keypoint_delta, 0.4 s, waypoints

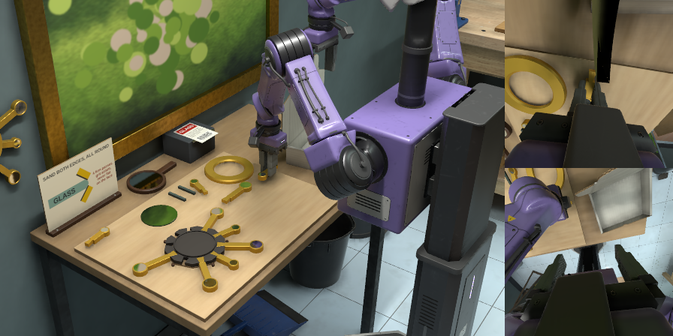R 171 701 1649, 0 100 0, 62 0 78, 94. L 39 994 1638, 1 100 0, 79 -1 -62, 15. Base. Camera 1035, 0 52 86, 100 1 0

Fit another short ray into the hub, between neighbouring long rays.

R500500500 L473469447488501510510500490 B500500500
